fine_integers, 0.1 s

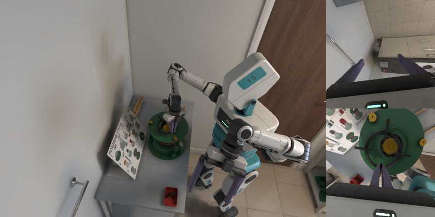R 381 -208 271, 0 1 -100, -99 -16 -1, 8. L 551 341 618, 48 28 -83, -76 60 -24, 128. Base. Camera 878 569 1398, -33 -62 -71, -90 44 4
38085,-20775,27094,-23864,20291,36,760,55133,34126,61827,-11870,22530,349,12800,0,0,0

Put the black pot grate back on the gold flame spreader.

35761,-22967,26023,-23984,20372,21,44,55112,34156,61827,-11869,22521,351,12800,-6,2,0
